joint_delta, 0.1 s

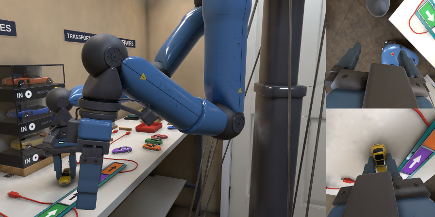R joints -39 35 51 0 -86 111, 512 130 25, 0 0 -100, -95 -30 0, 30. L joints 41 -9 133 0 -114 -24, 312 413 143, 13 11 -98, 29 -96 -7, 94. Torso joints 717. Base. Camera 138 796 356, 12 -98 -19, -99 -12 -1

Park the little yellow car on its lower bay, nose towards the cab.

R513465613500423462493 L499499501500500500500 B500500500
